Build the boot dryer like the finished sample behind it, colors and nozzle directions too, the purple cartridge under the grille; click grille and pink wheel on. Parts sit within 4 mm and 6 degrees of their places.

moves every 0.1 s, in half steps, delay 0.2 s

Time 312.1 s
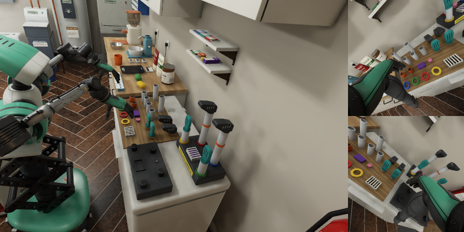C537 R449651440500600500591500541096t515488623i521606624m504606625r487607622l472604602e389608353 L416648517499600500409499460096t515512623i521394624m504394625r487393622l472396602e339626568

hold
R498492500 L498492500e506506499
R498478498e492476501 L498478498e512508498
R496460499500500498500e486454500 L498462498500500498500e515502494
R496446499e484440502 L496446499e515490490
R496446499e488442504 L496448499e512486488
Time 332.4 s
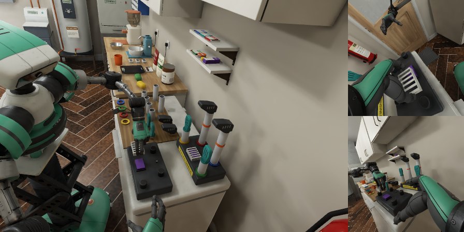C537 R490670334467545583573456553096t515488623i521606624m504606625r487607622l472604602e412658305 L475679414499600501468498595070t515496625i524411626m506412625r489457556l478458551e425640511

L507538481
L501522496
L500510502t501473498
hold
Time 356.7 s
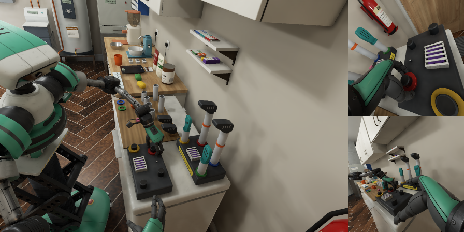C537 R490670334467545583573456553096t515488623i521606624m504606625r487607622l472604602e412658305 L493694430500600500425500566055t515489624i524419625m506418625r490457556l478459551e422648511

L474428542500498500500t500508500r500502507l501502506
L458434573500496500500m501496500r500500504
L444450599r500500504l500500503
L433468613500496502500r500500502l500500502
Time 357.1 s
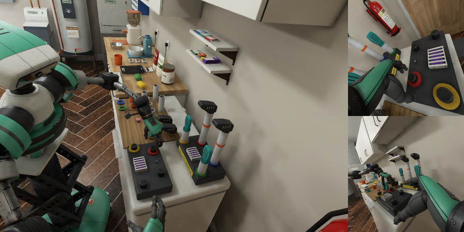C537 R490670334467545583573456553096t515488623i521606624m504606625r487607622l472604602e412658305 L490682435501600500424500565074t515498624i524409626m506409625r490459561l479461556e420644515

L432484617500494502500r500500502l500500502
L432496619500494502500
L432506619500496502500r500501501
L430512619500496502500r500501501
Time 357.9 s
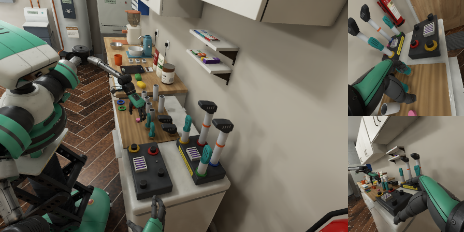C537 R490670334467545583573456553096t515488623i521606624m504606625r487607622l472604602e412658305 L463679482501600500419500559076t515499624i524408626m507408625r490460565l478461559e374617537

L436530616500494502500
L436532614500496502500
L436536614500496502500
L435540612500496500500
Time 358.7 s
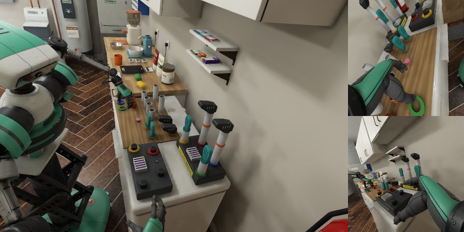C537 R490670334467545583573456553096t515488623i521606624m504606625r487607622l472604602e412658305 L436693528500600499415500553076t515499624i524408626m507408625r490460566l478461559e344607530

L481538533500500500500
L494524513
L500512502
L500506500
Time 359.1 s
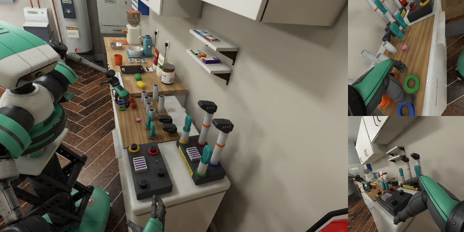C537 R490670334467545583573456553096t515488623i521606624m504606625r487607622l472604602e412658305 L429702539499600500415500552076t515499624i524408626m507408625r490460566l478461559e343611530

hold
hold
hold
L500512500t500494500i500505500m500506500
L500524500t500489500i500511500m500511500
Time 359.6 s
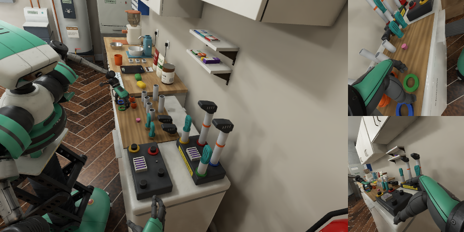C537 R490670334467545583573456553096t515488623i521606624m504606625r487607622l472604602e412658305 L429704540500600500415500552076t515499624i524408626m507408625r490460566l478461559e344612530

L500526500t500488500i500511500m500512500
L502518500502500500500t500499500i500499500m500501500
L500510500t500487499i499505500m500506499r500500499l501500499
Lt502469494i499515498m499515496r500500497l501500498
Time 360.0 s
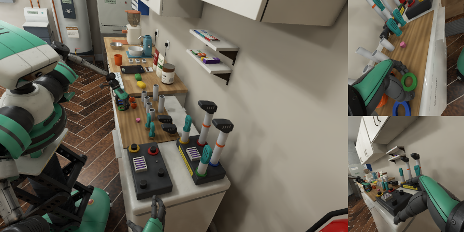C537 R490670334467545583573456553096t515488623i521606624m504606625r487607622l472604602e412658305 L429707540499600500415500552057t515489624i524418626m507418625r490460566l478461559e345614531

Lt504453484i498525495m499523493l501500497
Li498524495m499524492r500500497
Lt503460486i498524495m500524493r500500497l500500498
Lt502467490i498520496m500520495r500500497l500500498
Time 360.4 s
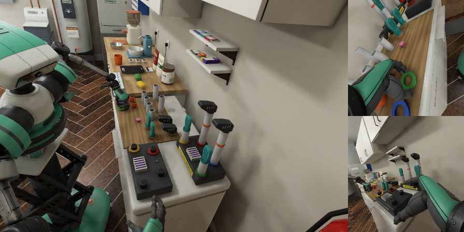C537 R490670334467545583573456553096t515488623i521606624m504606625r487607622l472604602e412658305 L429708540500600500415500552048t516482624i524419625m506420625r490460564l479461557e345614531

L500500500t501475494i499516498m501516497r500500497l500499498
L500494500t500483497i499511499m501511498r500500497l501499498
L504484497t499490498i499507499m501508499l500499498
L519468477t499492499i499505500m500506499r500499497l500499498
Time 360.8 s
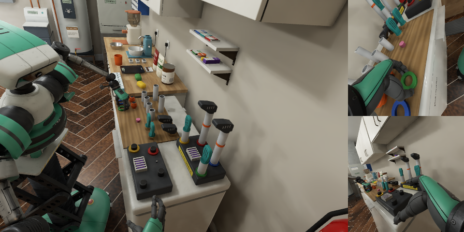C537 R490670334467545583573456553096t515488623i521606624m504606625r487607622l472604602e412658305 L429708540500600500415499552048t516483624i524420625m506421625r490460560l479460554e345614531

L539456448t499493499i499503500m500505499
L561454418500502500500t500493499r499499499
L576458398500504500500t501488499i499505500m500506499r499498500
L583462387500504500500t501482497i499508499m500509498
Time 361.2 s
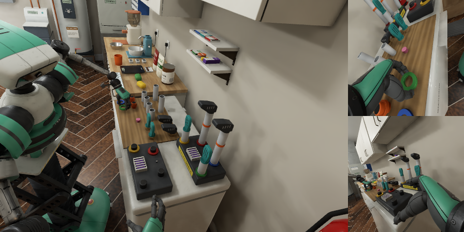C537 R490670334467545583573456553096t515488623i521606624m504606625r487607622l472604602e412658305 L435702533500600501415499552050t515486624i524421625m506421625r490459557l479459552e345611531

L582466381498504500500t501478497i499510499m500511498r500499499
L578470380498504500500t501479497l500499499
L575472378500504500500t501481497i499509499m500510498
L571474375500504498500t501484497i499508499m500509498r500499499
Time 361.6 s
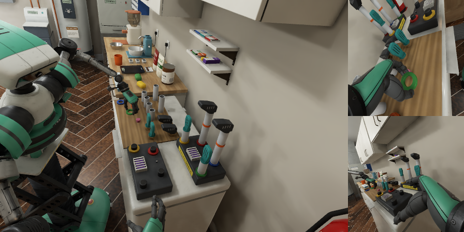C537 R490670334467545583573456553096t515488623i521606624m504606625r487607622l472604602e412658305 L451694510499600501416499555048t515484624i524421626m506421625r490457557l479459552e356609534

L567476373500504498500t501487498i499506499m500507498
L562476370498504498500t501489498i499505499
L558478368m500506499
L554480367500504500500t501486498m500507499
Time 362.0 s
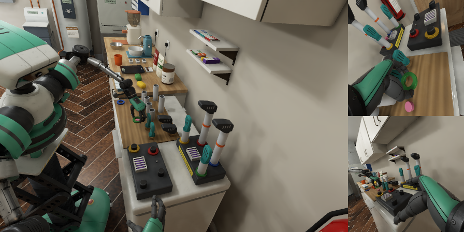C537 R490670334467545583573456553096t515488623i521606624m504606625r487607622l472604602e412658305 L466689484499600501418499558049t515485624i524421625m506421625r490457556l478458551e373617537

L547480366t501482497i499508499m500509498e612564466
L543480363500504498500t501480497i499509499m500510498
L538482359500506498500
L530486358t501481497
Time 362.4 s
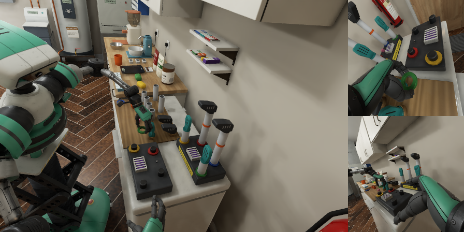C537 R490670334467545583573456553096t515488623i521606624m504606625r487607622l472604602e412658305 L477685457499600501420499560049t515485624i524421625m506421625r490457556l478458551e395632533

L526486357500504498500t501483497
L520486356500504498500t500484498i499508500m500509498e596526405
L515488354500506498500t500485498i499507499e588516398
L511492355m500508498e577512390
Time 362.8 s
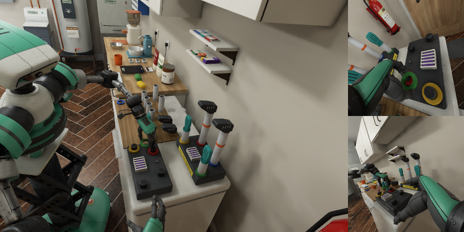C537 R490670334467545583573456553096t515488623i521606624m504606625r487607622l472604602e412658305 L483682428499600501422499562048t515485624i524421625m506421625r490457556l478458551e418642517

L508496355498504500500t501486498e566510383
L504500356498504500500i499506499e554506381
L501506365500504498500t501485498e542504385
L499514393
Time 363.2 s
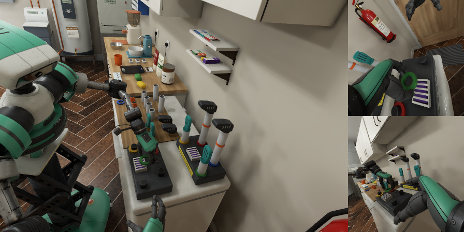C537 R490670334467545583573456553096t515488623i521606624m504606625r487607622l472604602e412658305 L486681398499600501424499565049t515485624i523421625m506422625r490457556l478458551e435644495

L499522425498502498500t500484498i500507500
L501522464
L501516490
L500508502i499507499
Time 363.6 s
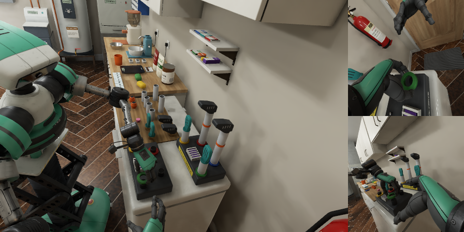C537 R490670333467545583573456553096t515488623i521606624m504606625r487607622l472604602e412658305 L486684377499600501425499566049t515485624i524421625m506422625r490457556l478458551e441646475

Lt501486498
Li499506499
Lt501487498m501507498
hold
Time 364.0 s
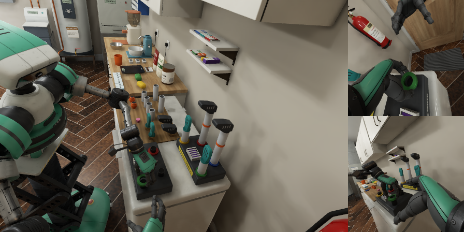C537 R490670334467545583573456553096t515488623i521606624m504606625r487607622l472604602e412658305 L486686377500600500425500566049t515485624i524421625m506422625r490457556l478458551e441647474

Lt500486498
Lt500483498i499507500m500508499
L500504500t501482497i499507499
L500508500502500500500m500509498
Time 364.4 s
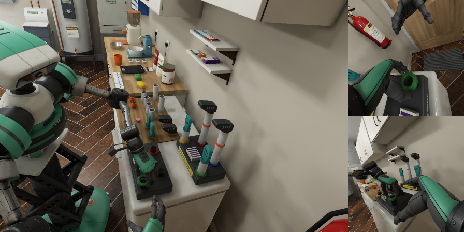C537 R490670334467545583573456553096t515488623i521606624m504606625r487607622l472604602e412658305 L486686377500600500425500566049t515485624i524421625m507422625r490457556l478458551e441647474

L500510500t501484498
L500510500t501486498m500509498
L500510500
L498510500t501486498i499506499m500508498
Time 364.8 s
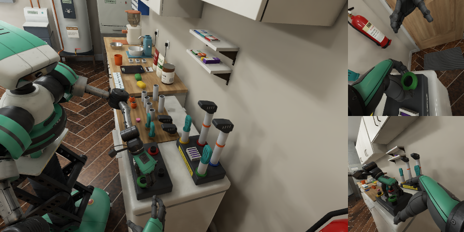C537 R490670334467545583573456553096t515488623i521606624m504606625r487607622l472604602e412658305 L486687377500600501425499566049t515485624i524421625m507421625r490457556l478458551e441647474

L498510500
L500510500i499506500
L500510500t501485498
L500510500
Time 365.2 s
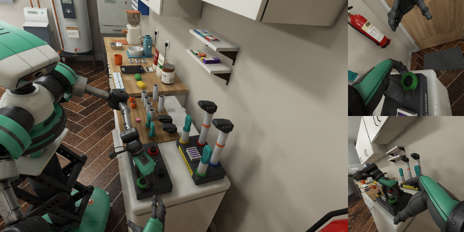C537 R490670334467545583573456553096t515488623i521606624m504606625r487607622l472604602e412658305 L486690377500600501425499566049t515485624i524421625m506421625r490457556l478458551e441648474

L500510500
L500510500
L500510500
L500510500
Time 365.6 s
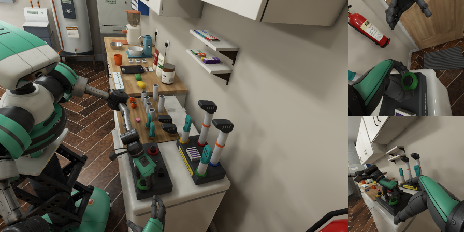C537 R490670334467545583573456553096t515488623i521606624m504606625r487607622l472604602e412658305 L486692377500600501425499566049t515485624i524421626m506421625r490457556l478458551e440649474

L498510500t501486498
L498510500
L500510502
L500508502
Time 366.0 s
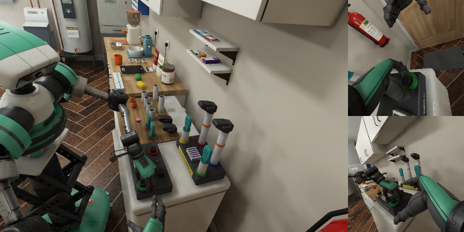C537 R490670334467545583573456553096t515488623i521606624m504606625r487607622l472604602e412658305 L486694377500600501425499566049t515485624i524421626m506421625r490457556l478458551e440650473

L500504500
hold
hold
Lt500493499i499503499m500504499
Lt500499500i500499500m500501500
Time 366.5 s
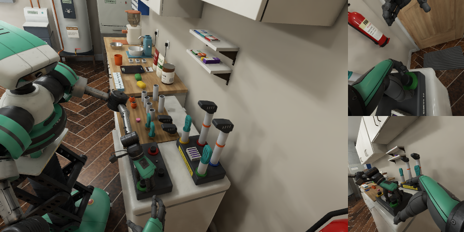C537 R490670334467545583573456553096t515488623i521606624m504606625r487607622l472604602e412658305 L486695377500600501425499566049t515485624i524421626m506421625r490457556l478458551e440651474

L498500500t500501500m500499500
L498496500t500501500i500498500m500498500
L500488500t500501500i500497500m500497500
L500474502t500502500i500497500m500497500
L499450520t500508500i500492500m500492500r500502503l500502503
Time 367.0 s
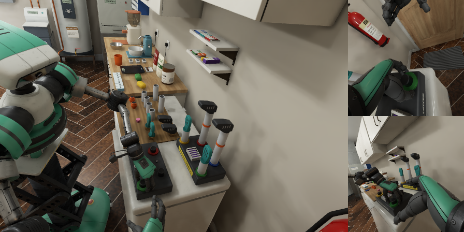C537 R490670334467545583573456553096t515488623i521606624m504606625r487607622l472604602e412658305 L486695377500600501425499566052t515487624i524419625m506420625r490457556l478458551e439651474

L498432545500498500500t500511500i500490500m500490500r500501503l500501503e504468542
L498432583i500493500r500502507l501502506e494466574
L496444614500496500500l500501504
L493462634r500500504l500500503
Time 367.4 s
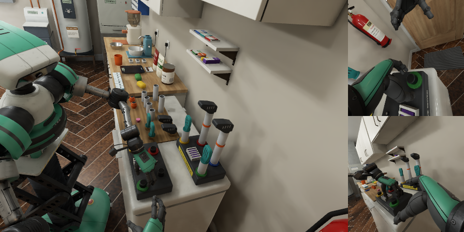C537 R490670333467545583573456553096t515488623i521606624m504606625r487607622l472604602e412658305 L486686381500600501425499566067t515494625i524411625m506412625r490458558l478459553e440647478

L490476641500496500500r500500502l500500502
L488486643r500500502
L486492641500496502500
L482498642l501500501e414470603
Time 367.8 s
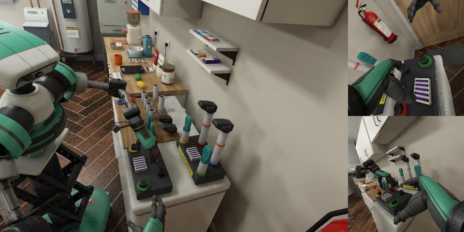C537 R490670334467545583573456553096t515488623i521606624m504606625r487607622l472604602e412658305 L485678407501600501423500564075t515499624i524409625m506408625r490459564l478460557e433643500

L478502643500496502500r500501501
L474504641500496502500
L470506640502496502500l500501501
L467508638502496502500
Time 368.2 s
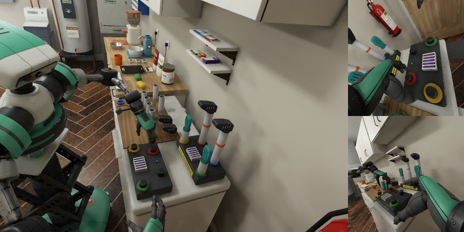C537 R490670334467545583573456553096t515488623i521606624m504606625r487607622l472604602e412658305 L481677435500600500422500562075t515499624i524409625m506408625r490459565l479460559e415638521

L463512637500496502500
L459514635
L455514634500496500500
L450516632500496500500
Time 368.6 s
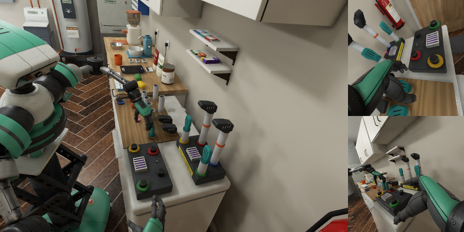C537 R490670334467545583573456553096t515488623i521606624m504606625r487607622l472604602e412658305 L474678464500600501420500560075t515499624i524409625m506408625r490460566l479461560e391628534

L448518631500496502500e407440497
L444520629500496502500e416452490
L442520628500496502500e421466487
L437520626500496500500e431478486
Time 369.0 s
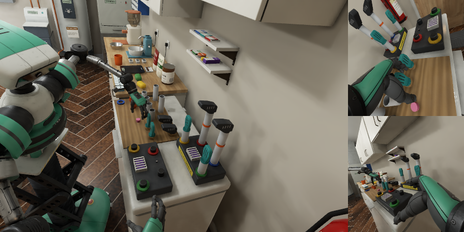C537 R490670334467545583573456553096t515488623i521606624m504606625r487607622l472604602e412658305 L464682491500600500418500558075t515499624i524409625m506408625r490460566l479461560e369614536

L433526623500496500500
L431528621
L428530617502498502500
L426530616502498502500
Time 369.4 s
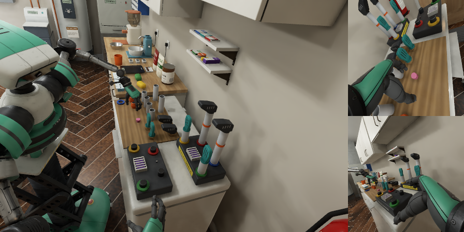C537 R490670334467545583573456553096t515488623i521606624m504606625r487607622l472604602e412658305 L451686517500600500416500555075t515499624i524409625m506408625r490460566l479461560e354609533

L423532614500496502500
L425536610
L428540601500498500500
L443542579
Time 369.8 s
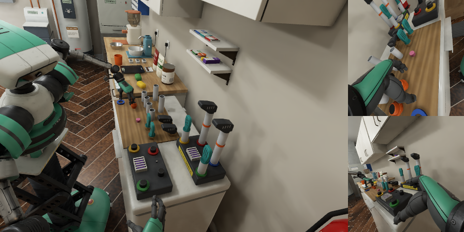C537 R490670334467545583573456553096t515488623i521606624m504606625r487607622l472604602e412658305 L436693541500600500415500553075t515499624i524409625m506408625r490460566l479461560e346610531

L461540554
L482528527
L495516509
L500506500
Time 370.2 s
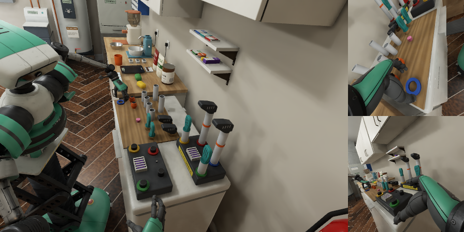C537 R490670334467545583573456553096t515488623i521606624m504606625r487607622l472604602e412658305 L424701558500600499414500552075t515499624i524409625m506408625r490460566l479461560e344615531

hold
hold
L500500500
hold
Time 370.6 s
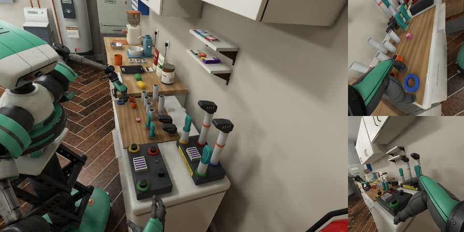C537 R490670334467545583573456553096t515488623i521606624m504606625r487607622l472604602e412658305 L423703559500600500415500552075t515499624i524409625m506408625r490460566l479461560e345616531

hold
L500514498t500495500i500505500m500506500
L502526498t500489500i500511500m500511500
L502526500t500488500i500512500m500512500
L500518500502500500500t500490500i500504500m500505500
Lt500497500i500504500m500505500
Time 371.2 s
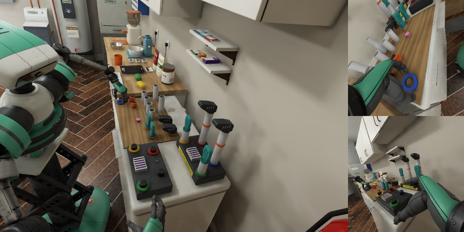C537 R490670334467545583573456553096t515488623i521606624m504606625r487607622l472604602e412658305 L423706559500600500415500552065t515494625i524414626m506414625r490460566l479461560e346617532

Lt500494499i500504499m500504499
L500502500t501476496i499514498m500514497r500500498l501499498
Lt503458487i498521495m499521493r500500497l501500497
Lt504457486i498522495m499521493r500500497l501500497
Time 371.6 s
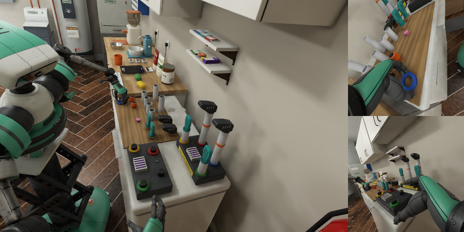C537 R490670334467545583573456553096t515488623i521606624m504606625r487607622l472604602e412658305 L423708559500600501415499552052t515487624i524421625m506420625r490460566l479461560e346617532

Lt504460488i498522496m500521494r500500497l501500497
L500500500t502468492i498518497m500517496r500500497
L500494500t501477495i498514498m500513497r500500497l500500498
L501484496t501484498i498509499m500509499r500500497l500500498
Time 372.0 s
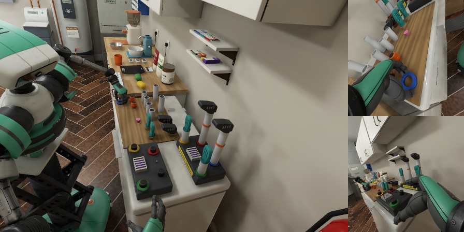C537 R490670334467545583573456553096t515488623i521606624m504606625r487607622l472604602e412658305 L423708559500600501415499552047t515484624i524422625m505422625r490460563l479461556e347617532

L512468474t501488498i499507499m501507499l500500498
L526456444t500491499i499506499m501505499r500499497l500499498
L542454413500502500500t500493499i500504500m501504499
L553458391500504500500t500494500m500503499r499498499l500499499
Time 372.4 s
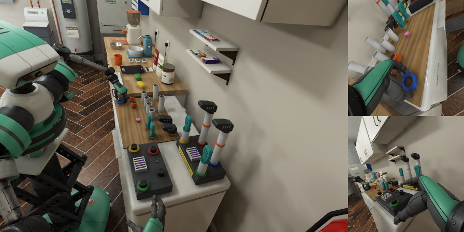C537 R490670334467545583573456553096t515488623i521606624m504606625r487607622l472604602e412658305 L424705557500600501414499552049t515486624i524422625m506422625r491460559l479461554e345616531

L561466378t500490499i499505500m500504499l500499500
L561470376498504500500t501485498i499507499m500507498l500499500
L561472376498504500500t501481498i499508499m500508499r500499499l500499499
L561474376500504500500
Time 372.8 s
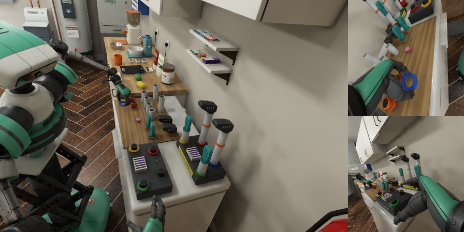C537 R490670334467545583573456553096t515488623i521606624m504606625r487607622l472604602e412658305 L434697536499600501415499553050t515487624i524423626m506422625r490459557l479459552e345610530

L561476376500504500500t501484498m500508498r500499499
L561476376498504498500t501486498i499507499m500507498r500499499
L561478376498504498500t501489498i499506499m500506498
L561480376498504500500t500490499i499505499m500505499
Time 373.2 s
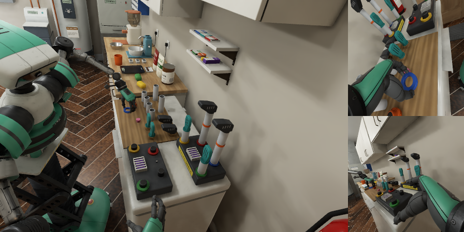C537 R490670334467545583573456553096t515488623i521606624m504606625r487607622l472604602e412658305 L447692511499600501417498556049t515486625i524423626m506422626r490458557l478458551e354606533

L561480374500504500500t500490499
L563480376500504500500t501487499i499506499
L563482376t501484498i499507499m500507498
L563484376500502498500t501483498i499508499
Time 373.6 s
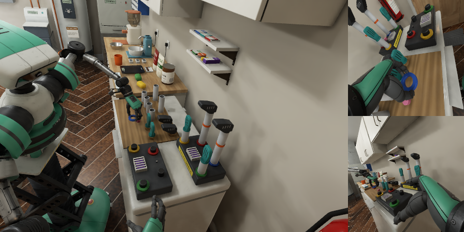C537 R490670334467545583573456553096t515488623i521606624m504606625r487607622l472604602e412658305 L460688485499600501419498559050t515487624i524423625m506423625r490457556l478458551e370614536

L561484376500504498500
L561484376t501484498e622576448
L561486374500504498500
L560488372500504498500
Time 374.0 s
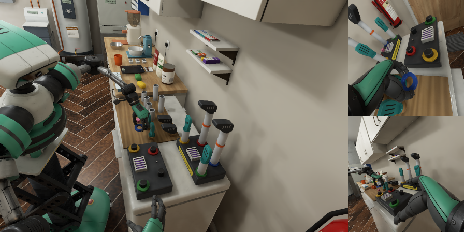C537 R490670334467545583573456553096t515488623i521606624m504606625r487607622l472604602e412658305 L473684460499600501421498561049t515487624i524423625m506423625r490457556l478458551e393632533

L560490372498506498500t501485498i499507499
L561492374
L561494374500504500500e592516394
L561496374500504500500e583504387
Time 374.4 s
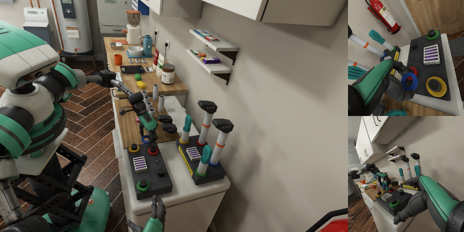C537 R490670334467545583573456553096t515488623i521606624m504606625r487607622l472604602e412658305 L486682434499600501423499563049t515487624i524423625m506423625r490457556l478458551e418644517

L561500376500504498500
L556506385
L543516409500502498500
L530524439
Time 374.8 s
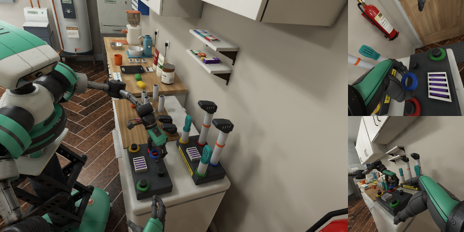C537 R490670334467545583573456553096t515488623i521606624m504606625r487607622l472604602e412658305 L498681408498600501424498565049t515487624i524423625m506423625r490457556l478458551e435646494

L516522471
L507516493
L500510502
hold
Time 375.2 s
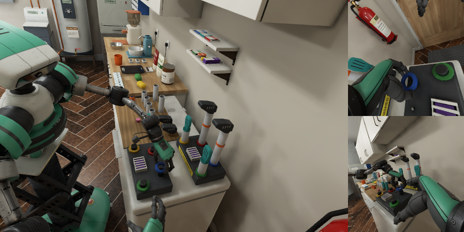C537 R490670333467545583573456553096t515488623i521606624m504606625r487607622l472604602e412658305 L505684394499600501425498566049t515487624i524423625m506423625r490457556l478458551e440646479

hold
L500500500
hold
hold
